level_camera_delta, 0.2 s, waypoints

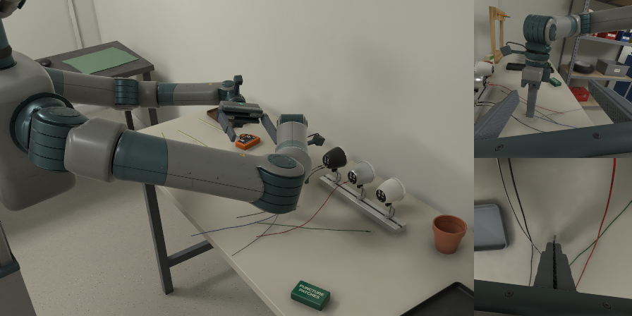R 91 878 1218, -2 100 8, 29 8 -95, 2. L 1 712 1328, 29 14 -94, -90 -30 -33, 128. Camera 912, -4 50 86, 100 7 0

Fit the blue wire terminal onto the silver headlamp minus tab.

R537448496500491501498 L500500500
